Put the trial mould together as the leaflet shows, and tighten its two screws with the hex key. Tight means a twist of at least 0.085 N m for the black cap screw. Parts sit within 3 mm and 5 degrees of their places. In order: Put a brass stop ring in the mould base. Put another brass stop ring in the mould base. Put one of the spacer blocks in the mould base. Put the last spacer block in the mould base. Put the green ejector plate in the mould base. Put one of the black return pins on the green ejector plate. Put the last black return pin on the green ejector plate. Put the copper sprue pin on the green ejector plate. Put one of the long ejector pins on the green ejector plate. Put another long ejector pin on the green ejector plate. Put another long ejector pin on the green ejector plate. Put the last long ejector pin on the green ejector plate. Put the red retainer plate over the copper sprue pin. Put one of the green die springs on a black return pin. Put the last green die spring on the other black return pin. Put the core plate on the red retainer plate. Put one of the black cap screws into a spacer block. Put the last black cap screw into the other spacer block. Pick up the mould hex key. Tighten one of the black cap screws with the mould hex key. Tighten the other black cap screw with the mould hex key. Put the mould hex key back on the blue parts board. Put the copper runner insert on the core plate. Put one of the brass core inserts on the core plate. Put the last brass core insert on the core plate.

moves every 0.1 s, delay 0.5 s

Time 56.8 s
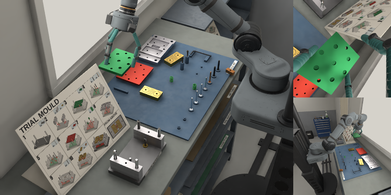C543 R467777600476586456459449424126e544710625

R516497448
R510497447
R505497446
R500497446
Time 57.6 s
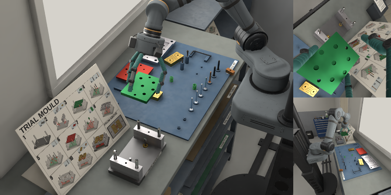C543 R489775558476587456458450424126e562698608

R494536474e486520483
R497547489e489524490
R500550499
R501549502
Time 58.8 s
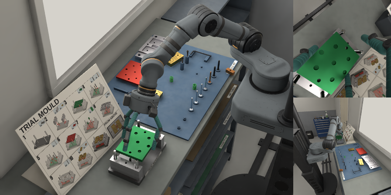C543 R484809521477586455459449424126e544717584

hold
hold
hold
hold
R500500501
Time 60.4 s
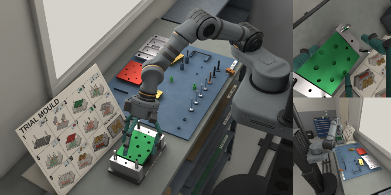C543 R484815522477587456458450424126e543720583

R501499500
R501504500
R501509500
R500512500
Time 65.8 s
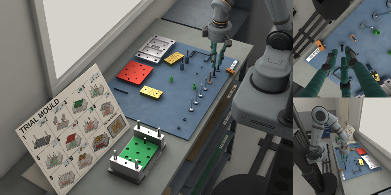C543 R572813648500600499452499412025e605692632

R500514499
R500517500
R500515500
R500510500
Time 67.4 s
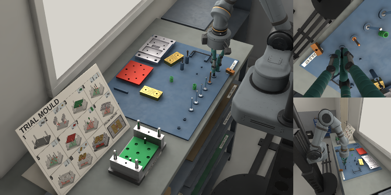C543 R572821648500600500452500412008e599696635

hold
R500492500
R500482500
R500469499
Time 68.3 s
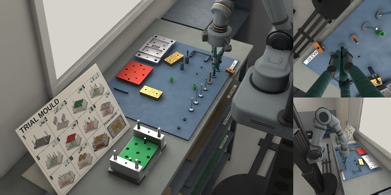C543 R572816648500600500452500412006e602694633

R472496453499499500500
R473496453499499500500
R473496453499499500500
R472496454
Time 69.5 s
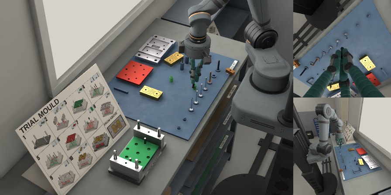C543 R542797598500600501456501410006e590690616

R473495455
R473495455500498501500
R473496455
R473496454
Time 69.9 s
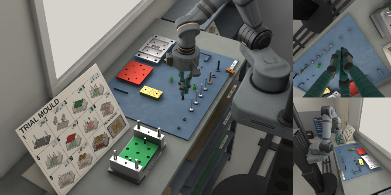C543 R530795578501600501458501409006e577693606

R473496455499499501500
R473496455
R473497455500499501500
R473501456500499501500
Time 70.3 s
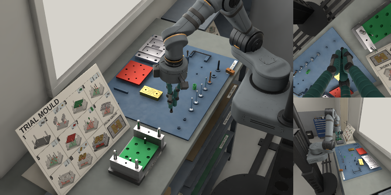C543 R518793558501600501459501409006e563698594

R478516464e479523470
R484532475499499501500e483526478
R492541488e490524489
R497542496
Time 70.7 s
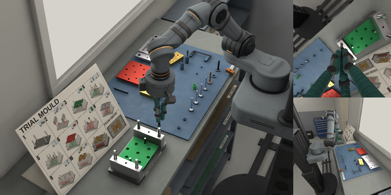C543 R506791538501600500460501408006e550704579

R500533501
R501522502
R501510501
R500503501
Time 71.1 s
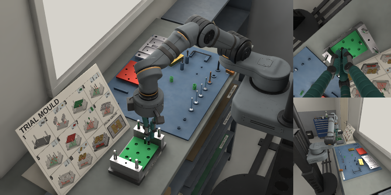C543 R497803524501600501462501408006e538717563

hold
hold
R500500500
R501502500
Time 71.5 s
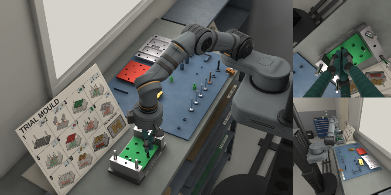C543 R497813524500600500462500408006e538721563

R501505499
R501506499
R501505500
R500505500
R500505500
hold
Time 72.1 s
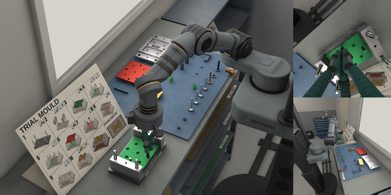C543 R497814524500600500462500408006e538722563

hold
hold
hold
R500500500500500500511
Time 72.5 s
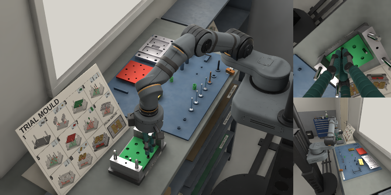C543 R497817524500600500462500408006e537723563

hold
hold
hold
R500496500
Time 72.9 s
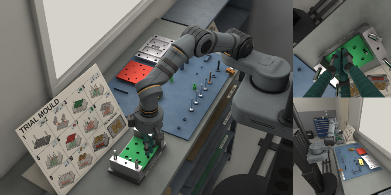C543 R497817523500600500462500408006e537723563

R500489500
R501477502
R503464506
R510463515500501499507
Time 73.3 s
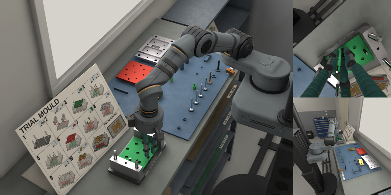C543 R497817523500600500462500408018e537723563

R518476530501502499500
R524489542501503500500
R528497547500503500500
R529500548500503499500
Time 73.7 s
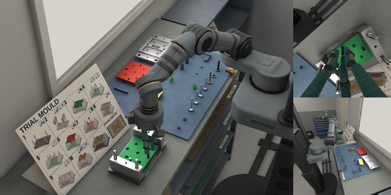C543 R497812524500600500462500408018e538720564

R528502547500503499500
R528502547500503499500
R528502547501503499500
R528502547501503499500e528489529
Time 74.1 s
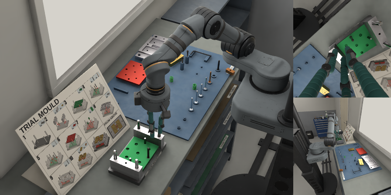C543 R504800536500600500459500409025e547710574

R527502547501503499500e529491528
R528502547500503499500
R528502547500503499500
R527502547501503499500
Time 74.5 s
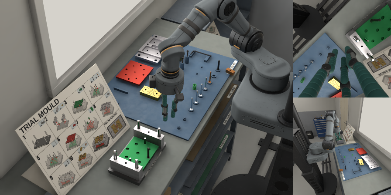C543 R517801557499600499455499411025e560702591

R527502547501503499500
R528502547500504499500
R528502547500504499500
R528502547501503499500
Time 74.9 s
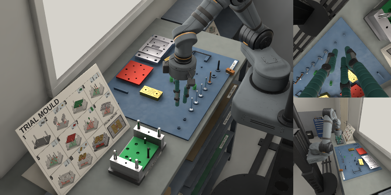C543 R530802577499600499451499413025e574696604

R527502547501503499500
R527502547501503499500
R528502548501503499500
R527502548501503499500
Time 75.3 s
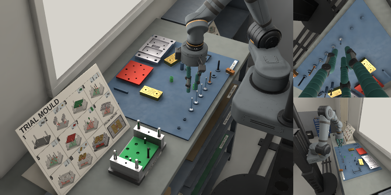C543 R542803598499600499447499415025e587692614

R527502547501503499500
R527501547501503499500
R528501548501503500500
R526505546502503500500
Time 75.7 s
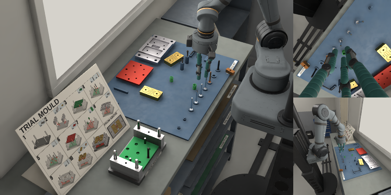C543 R555803619500600499443499418025e599690622

R523512541502503499500e505507515
R517516531501502499500
R509517517
R502514507
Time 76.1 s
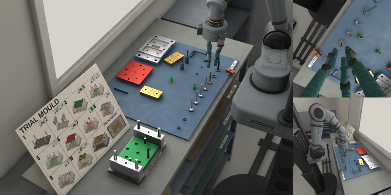C543 R567804640500600498439499421025e608689627

R499507502
hold
R500500500
hold
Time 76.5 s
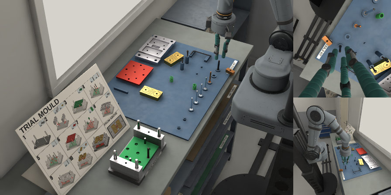C543 R577809657500600498436499423025e611692634

R500502499
R500507499501501500500
R500512499
R500516500
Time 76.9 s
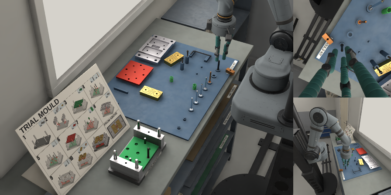C543 R578812659500600499436499423025e609693636

R500516500
R500513500
R501509500
hold
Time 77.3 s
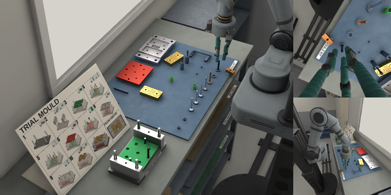C543 R578814659500600500435500424025e608694636

hold
hold
R500500500500500500475
hold
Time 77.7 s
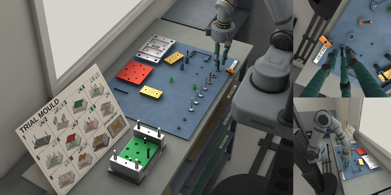C543 R578821659500600500435500424025e604697639

hold
hold
hold
hold
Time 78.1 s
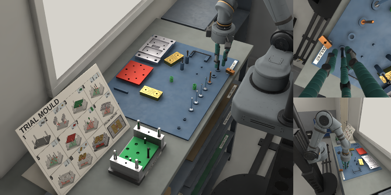C543 R578822659500600500435500424025e604697640

hold
hold
hold
hold
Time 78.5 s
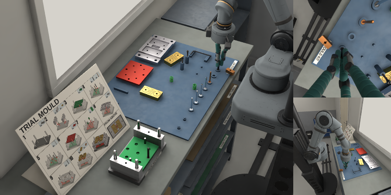C543 R578822659500600500435500424007e604697640

R499491500
R499481499
R495470493500501500500
R490463486500502500500
R481466476499504500500
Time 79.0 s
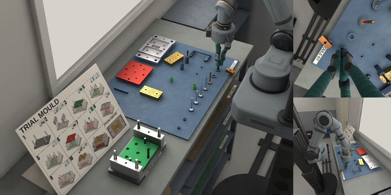C543 R578822659500600500435500424006e604697640

R473473466499506499500
R468482460499506499500
R466489458499507500500
R466494457499507500500
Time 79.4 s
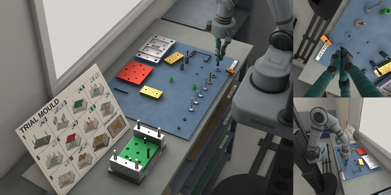C543 R576809656499600501434500425006e610691633

R466496457499507500500
R465496456499507501500
R466496456499507501500
R467496457499507501500e474507487
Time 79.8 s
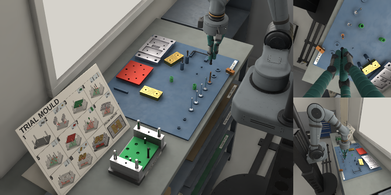C543 R563800640500600501427501432006e607689626

R466496457499507500500
R466496457499507501500
R465496457499507501500
R466496458499507500500
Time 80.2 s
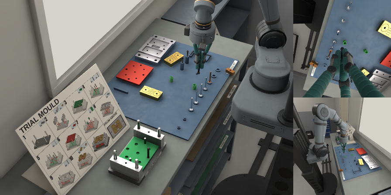C543 R549798623500600501421501439006e599689623

R467496458499507501500
R467496458500507501500
R467496458500507501500
R466496457500507501500
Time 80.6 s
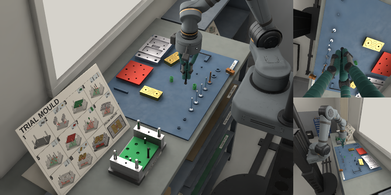C543 R534797604501600500414501448006e586692617

R466496458500507501500
R466496458499507501500
R466496458499506501500
R466496457500506501500
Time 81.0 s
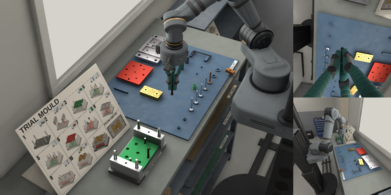C543 R519795585501600500409501458006e571696608

R466496457500507501500
R466500458500507501500e469521467
R467505459500507501500e468526465
R469516462499506501500e471526468
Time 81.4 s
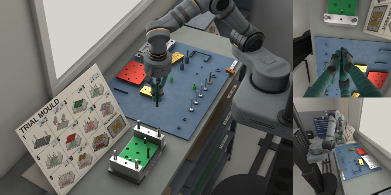C543 R502793564501600500405501469006e551704593

R472528466499505501500e474528471
R480537476500504502500
R488540486500503502500
R495532495
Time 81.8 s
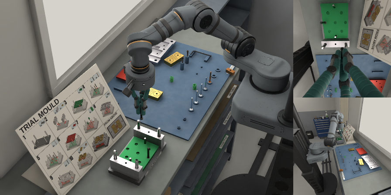C543 R487793545502600500402502480006e536713577

R498522499
R499511501
hold
R501500501
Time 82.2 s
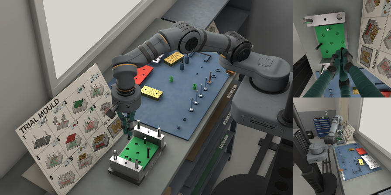C543 R479806534501600501401502486006e528723568

hold
hold
R500502500
R500505500
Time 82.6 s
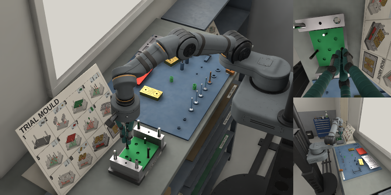C543 R478814534500600500401500486006e526728566

R501506500
R500506501
R500505500
R501505500
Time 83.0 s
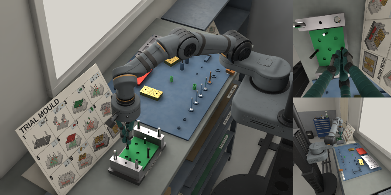C543 R478814534500600500401500486006e526728566

hold
hold
hold
hold
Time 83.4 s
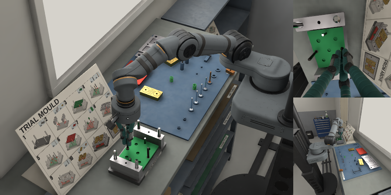C543 R478816534500600500401500486006e526729567

R500500500500500500512
hold
hold
hold
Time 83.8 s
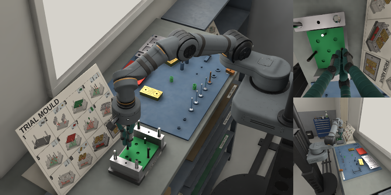C543 R478817534500600500401500486006e526730567

hold
R500493500
R502484502
R507474509
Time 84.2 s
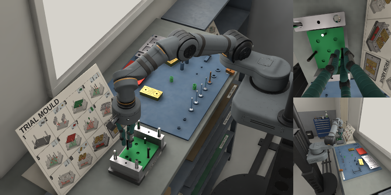C543 R478817534500600500401500486017e526730567

R514467517500499500505
R522470527
R530479535
R534489539500499499500
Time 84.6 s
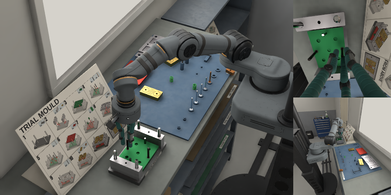C543 R478815534500600500401500486018e526729567

R535496541
R536500541501499498500
R535501541501499499500
R535502541500499499500e532486529
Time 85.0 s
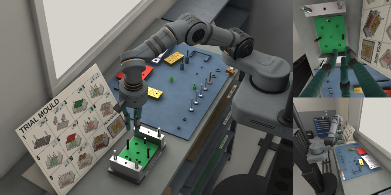C543 R487802545499600499401499485023e537716578

R535502541500498499500e533487528
R535501541e533487526
R535501541e532488524
R535502540501499498500
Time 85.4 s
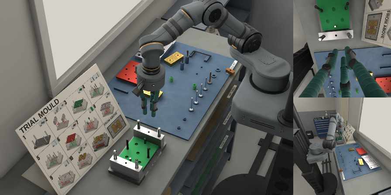C543 R501801561499600500401499484023e548709589

R535502540
R534502541500499499500
R534501541500499499500
R535501541500499499500
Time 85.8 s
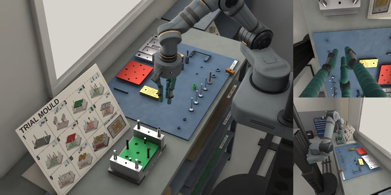C543 R517801579499600499402499482023e564702601

R535502541501499499500
R534502541501499499500
R534501541500499499500
R534503541500499499500
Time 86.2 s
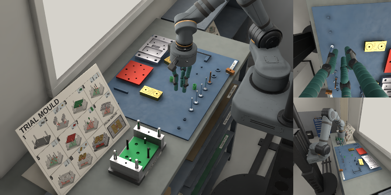C543 R534802599499600499402499480023e582695613

R534505540501499499500
R532509538501499499500
R528513533501499500500
R519516522
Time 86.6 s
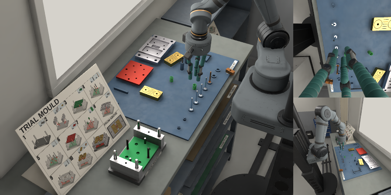C543 R548803615499600499402499479023e593692619

R509515511
R502509504501500499500
hold
R500500500
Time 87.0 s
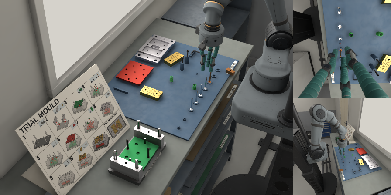C543 R562806632499600499403499477023e604691624

hold
R500501500
R500504500
R500509500
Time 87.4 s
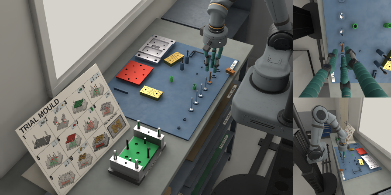C543 R566811637500600499403500477023e604692627

R500514500499499500500e491507503
R499517500e490509503
R500515500500500500500
R500511499
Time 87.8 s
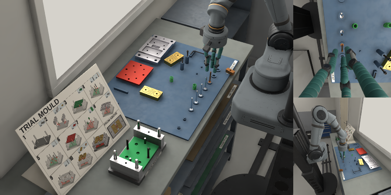C543 R566811637500600500403500477023e604692627

R500506499
hold
hold
R500500500500500500477
